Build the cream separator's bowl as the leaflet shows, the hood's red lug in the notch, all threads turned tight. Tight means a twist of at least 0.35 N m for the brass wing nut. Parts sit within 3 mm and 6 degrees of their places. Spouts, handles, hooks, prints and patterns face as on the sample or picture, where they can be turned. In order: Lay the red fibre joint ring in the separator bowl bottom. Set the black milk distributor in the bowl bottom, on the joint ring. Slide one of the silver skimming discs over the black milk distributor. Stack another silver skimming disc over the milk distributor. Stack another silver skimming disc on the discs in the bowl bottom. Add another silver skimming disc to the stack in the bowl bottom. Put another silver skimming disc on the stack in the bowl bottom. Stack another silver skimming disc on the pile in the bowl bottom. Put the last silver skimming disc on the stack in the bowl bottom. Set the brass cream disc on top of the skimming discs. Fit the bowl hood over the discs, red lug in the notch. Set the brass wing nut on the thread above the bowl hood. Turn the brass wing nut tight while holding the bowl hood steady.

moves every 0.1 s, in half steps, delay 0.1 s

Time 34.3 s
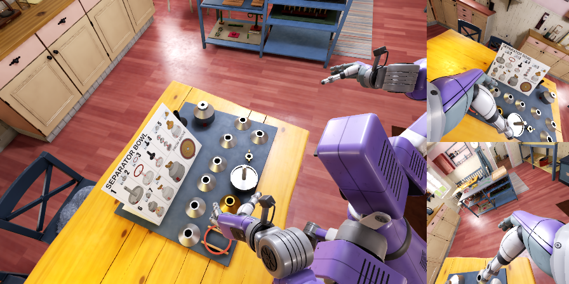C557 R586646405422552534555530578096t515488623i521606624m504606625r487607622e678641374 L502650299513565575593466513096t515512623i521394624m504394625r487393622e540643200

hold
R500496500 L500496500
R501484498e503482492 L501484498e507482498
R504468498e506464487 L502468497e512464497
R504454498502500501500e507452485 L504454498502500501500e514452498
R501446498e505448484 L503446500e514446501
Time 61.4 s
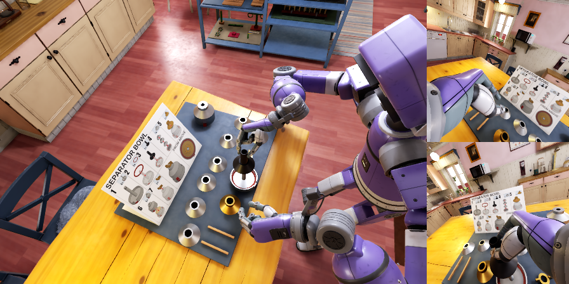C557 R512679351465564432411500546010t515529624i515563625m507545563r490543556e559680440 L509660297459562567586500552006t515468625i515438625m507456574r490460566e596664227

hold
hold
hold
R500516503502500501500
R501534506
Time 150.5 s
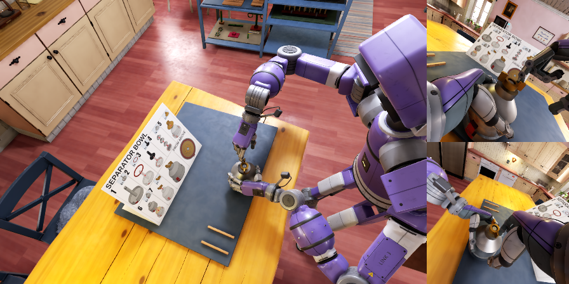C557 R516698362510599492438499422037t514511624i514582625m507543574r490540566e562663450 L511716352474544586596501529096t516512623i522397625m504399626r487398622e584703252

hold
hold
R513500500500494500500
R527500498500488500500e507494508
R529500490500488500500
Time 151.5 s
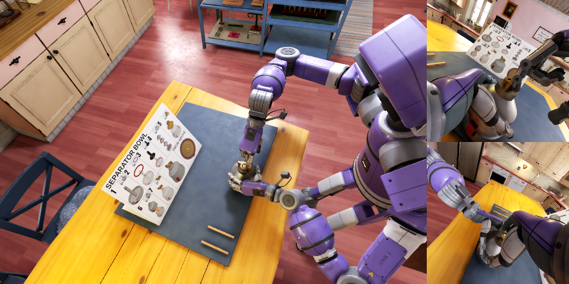C557 R521698356511599493450499413034t514512624i515577626m507543574r490540566e560663447 L511716352474544586596501529096t516512623i522397625m504399626r487398622e584703252

R465500483500488500500i500505500
R462500493500488500500i500505500
R468500502500490500500i499505499
R475500506500494500500i499504499
Ri499504499
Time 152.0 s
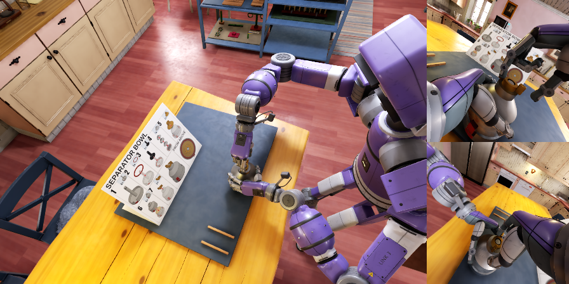C557 R513698353512599494460500408036t514512624i516581626m507543574r490540566e554664440 L511716352474544586596501529096t516512623i522397625m504399626r487398622e584703252

Ri499503500
Ri499502500
hold
Ri499500500
Ri499499500 Lt499477504m501512501
hold
Ri500498500
R499498502t500503500i500497500
R497484500500496500500t500505500i500495500
R497474498500494500500i500495500
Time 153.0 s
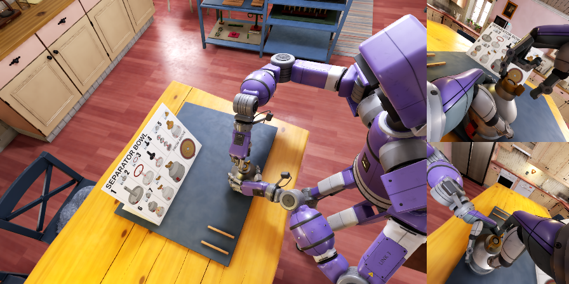C557 R512698353512599494460499408037t515512624i515584625m507543574r490540566e554664440 L511716352474544586596501529096t516512623i522397625m504399626r487398622e584703252

R497490488500492500500t500504500i500495500
R496514479500490497500t500501500
R495526483500490497500t501510499i501489499m500500498r500500499
R497528495t500501500i500498500m499500500r500500501
R500518500500498500500t501511499i501489499m500500498r500500499e500502500
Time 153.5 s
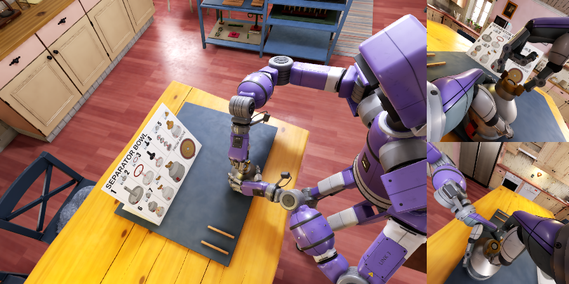C557 R511698350513599495467500405027t515518624i515576625m507543574r490540565e552665436 L511716352474544586596501529096t515512623i522397625m504399626r488398622e584703252

Rt500496501i500504501m500500501r500500501
hold
hold
Rt500503500i500496500
Rt500506500i500494500
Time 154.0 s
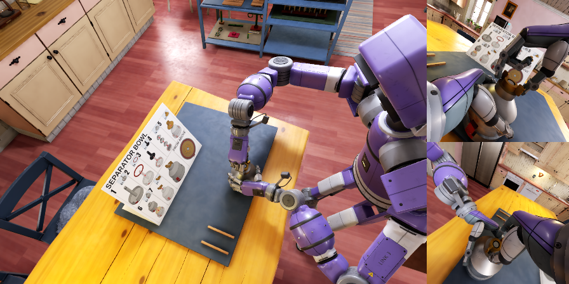C557 R511700350513599495468500405026t515518625i515576626m506543574r490540566e552665436 L511716352474544586596501529096t515512623i522397625m504399626r487398622e583703252

Rt500506500i500493500
Rt500505500i500494500
Rt500505500i500493500
Rt500500499i500493500
Rt500506499i500493498
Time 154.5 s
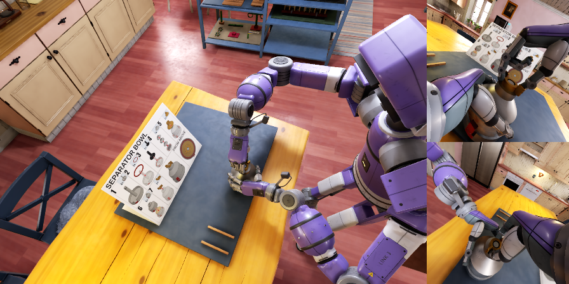C557 R511700350513599495468500405016t515525625i515568626m506543574r490540566e552665436 L511716352474544586596501529096t515512623i522397625m504399626r487398622e583703252

Rt502519494i503481493m500500497r500500498
Rt503532489i505470487r500500497
Rt504535486i506467484m500500497
R500500500t503535486i505466484m500500497r500500497
Rm500500497r500500497
Rm500500497
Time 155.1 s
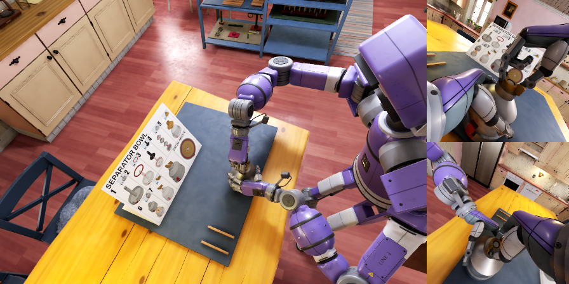C557 R511700350513599495468500405013t515527624i516565625m506544571r490540563e552665436 L511716352474544586596501529096t515512623i522397625m504399626r487398622e583703252

Rt504534486m500500497r500500497
hold
R500500500500514500500t505534486m500500497r500501497
R500500500500528500500
R499500502500536500500t506534486m500500497r500501498 Lt501477504i496513503r501508501
